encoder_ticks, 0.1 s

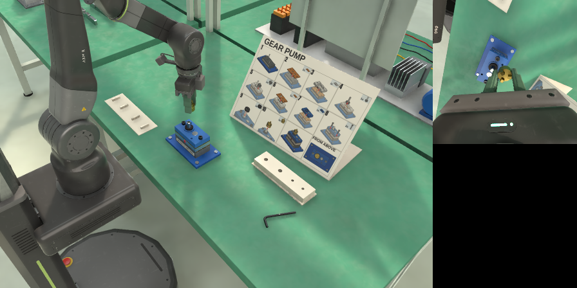R joints -4 21 108 0 50 60, 420 -37 139, 1 1 -100, 83 56 1, 29. Torso joints 477. Base. Camera -110 -808 879, 46 55 -70, 78 -63 1
1999,2283,3280,2052,2622,2731,29,477,0,0,2048

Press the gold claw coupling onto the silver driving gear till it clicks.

2036,2272,3319,2047,2597,2659,18,477,0,0,2048
